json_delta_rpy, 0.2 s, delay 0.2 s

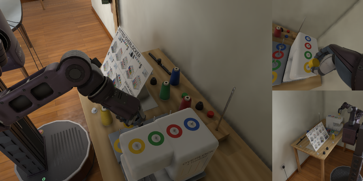R 408 -540 351, 1 -2 -100, 84 -54 2, 25, tips 13 20 104, 20 57 106, 5 57 105, -8 36 47, -18 35 43. Base. Camera 319 -826 769, 26 65 -72, 92 -39 -2

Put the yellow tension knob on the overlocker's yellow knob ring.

{"arm": {"position": {"x": 0.7, "y": -0.7, "z": -0.6}, "grip": 0.12}, "base": {"forward": 0.3, "left": -1.4, "turn_left": 0.0}}
